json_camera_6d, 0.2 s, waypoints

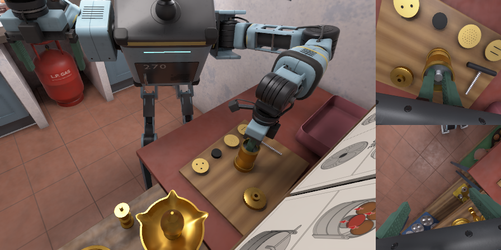R -327 -149 531, -5 68 74, 99 -5 11, 110. L 192 64 650, -6 68 73, 57 -58 59, 15. Base. Camera 628, 5 -68 -74
{"right": {"position": [-0.327, -0.149, 0.531], "rotation": [-0.108, -0.735, 0.669, 0.993, -0.049, 0.107], "gripper": 0.110}, "left": {"position": [0.192, 0.064, 0.650], "rotation": [-0.821, -0.448, 0.355, 0.569, -0.578, 0.585], "gripper": 0.015}, "base": [0.000, 0.000, 0.000]}

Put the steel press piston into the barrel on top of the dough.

{"right": {"position": [-0.327, -0.149, 0.531], "rotation": [-0.108, -0.735, 0.669, 0.993, -0.049, 0.107], "gripper": 0.110}, "left": {"position": [0.192, 0.065, 0.651], "rotation": [-0.821, -0.448, 0.355, 0.568, -0.578, 0.585], "gripper": 0.009}, "base": [0.000, 0.000, 0.000]}
